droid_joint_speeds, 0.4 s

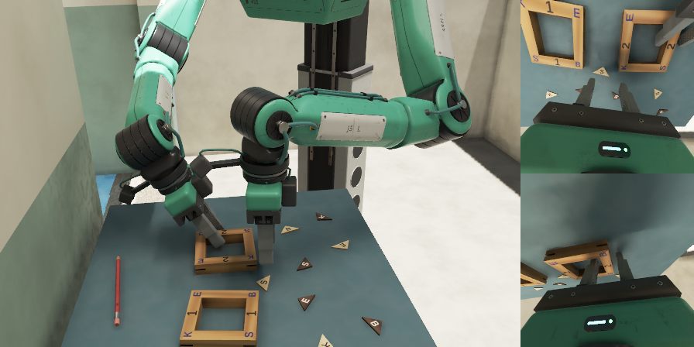R joints 50 -13 -59 40 -114 83 87, 566 181 19, -35 35 -87, -72 -70 1, 34. L joints 27 28 -22 89 35 -105 145, 594 320 63, -1 0 -100, -82 -58 1, 46. Torso joints 771. Camera 1088 721 492, -69 -58 -43, -63 78 -3

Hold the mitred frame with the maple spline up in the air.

[0.00, 0.00, 0.00, 0.01, 0.00, 0.00, 0.01, 0.69, 0.06, -0.01, -0.06, -0.14, 0.01, 0.08, -0.20, 0.58, -0.001]
